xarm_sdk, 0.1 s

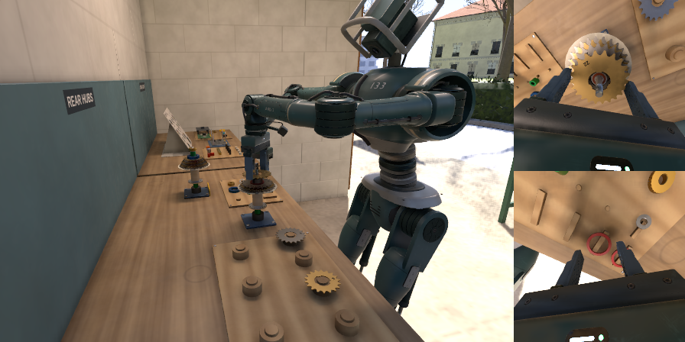R 384 -349 48, 1 0 -100, 71 -71 1, 56. L 474 -20 166, 0 1 -100, 65 76 1, 88. Base. Camera 682 866 453, -22 -93 -30, -97 24 -2
right.set_servo_cartesian([384.1, -348.8, 48.0, 179.6, -0.3, 44.9])
right.set_gripper_position(429)
left.set_servo_cartesian([473.9, -19.7, 165.8, 179.3, -0.3, 139.8])
left.set_gripper_position(679)
base.move(0.0, 0.0, 0.0)

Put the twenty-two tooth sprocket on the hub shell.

right.set_servo_cartesian([383.6, -348.6, 47.1, 179.6, -0.3, 44.9])
left.set_servo_cartesian([474.0, -19.7, 164.7, 179.0, -1.2, 139.5])
left.set_gripper_position(602)
